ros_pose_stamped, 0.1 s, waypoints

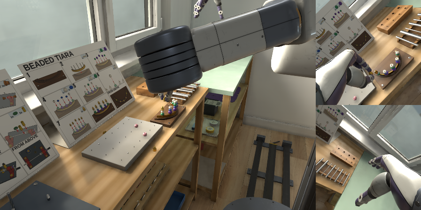R 431 -281 356, 0 0 -100, 100 0 0, 96, tips 15 -12 123, 21 106 124, 4 106 125, -13 107 122, -28 104 102. L 457 120 112, -3 -10 -99, -96 28 0, 1, tips 15 -36 124, 16 -59 126, 7 -43 70, -9 -41 62, -21 -40 56. Base. Camera 116 850 475, 41 -80 -44, -89 -45 -1
right_pose: {position: {x: 0.4313, y: -0.2811, z: 0.3559}, orientation: {x: 0.707, y: 0.707, z: 0.000, w: 0.000}}
right_gripper: {position: 0.0960}
right_thumb: {thumb_x: 0.0149, thumb_y: -0.0120, thumb_z: 0.1231}
right_index: {index_x: 0.0211, index_y: 0.1057, index_z: 0.1242}
right_middle: {middle_x: 0.0039, middle_y: 0.1063, middle_z: 0.1253}
right_ring: {ring_x: -0.0125, ring_y: 0.1067, ring_z: 0.1216}
right_little: {little_x: -0.0281, little_y: 0.1044, little_z: 0.1022}
left_pose: {position: {x: 0.4575, y: 0.1196, z: 0.1123}, orientation: {x: 0.599, y: -0.799, z: 0.031, w: 0.042}}
left_gripper: {position: 0.0005}
left_thumb: {thumb_x: 0.0149, thumb_y: -0.0360, thumb_z: 0.1242}
left_index: {index_x: 0.0156, index_y: -0.0594, index_z: 0.1257}
left_middle: {middle_x: 0.0067, middle_y: -0.0435, middle_z: 0.0701}
left_ring: {ring_x: -0.0095, ring_y: -0.0409, ring_z: 0.0624}
left_little: {little_x: -0.0214, little_y: -0.0401, little_z: 0.0564}
base: {forward: 0.0000, left: 0.0000, turn_left: 0.000}

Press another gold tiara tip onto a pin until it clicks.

right_pose: {position: {x: 0.4314, y: -0.2800, z: 0.3559}, orientation: {x: 0.707, y: 0.707, z: 0.000, w: 0.000}}
left_pose: {position: {x: 0.4509, y: 0.0905, z: 0.1053}, orientation: {x: 0.606, y: -0.793, z: 0.031, w: 0.041}}
left_gripper: {position: 0.0000}
left_thumb: {thumb_x: 0.0152, thumb_y: -0.0406, thumb_z: 0.1241}
left_index: {index_x: 0.0159, index_y: -0.0565, index_z: 0.1248}
left_middle: {middle_x: 0.0066, middle_y: -0.0433, middle_z: 0.0706}
left_ring: {ring_x: -0.0095, ring_y: -0.0409, ring_z: 0.0622}
left_little: {little_x: -0.0212, little_y: -0.0401, little_z: 0.0564}
